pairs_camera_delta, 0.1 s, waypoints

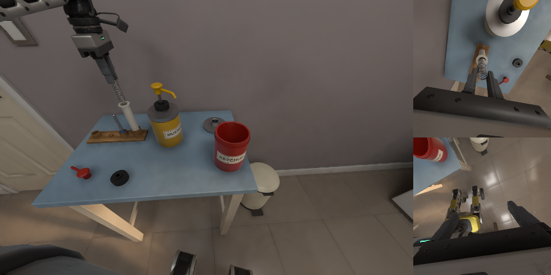R 254 8 90, 0 72 70, 99 10 -10, 110. L -315 -199 456, 0 72 69, 15 69 -71, 22. Base. Camera 443, 0 -72 -70

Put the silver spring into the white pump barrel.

R: position x=+0 y=+0 z=+0 | L: position x=-1 y=+10 z=+9 rotation rx=+0.2 ry=-0.1 rz=+0.2 grip=-3 | base forward=+0 left=+0 turn_left=+0.0
